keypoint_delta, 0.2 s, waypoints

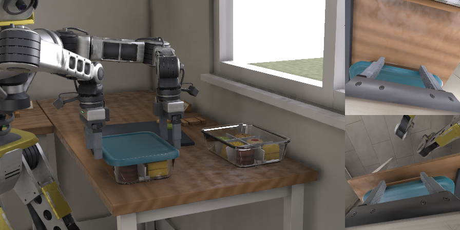R -224 412 1394, 0 100 0, -35 0 94, 93. L -17 414 1472, 0 100 0, 35 0 -94, 93. Base. Camera 1268, -1 22 97, 100 3 0

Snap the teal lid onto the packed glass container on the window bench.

R499486499500500501500500501 L505487502500500500499500500 B500500500
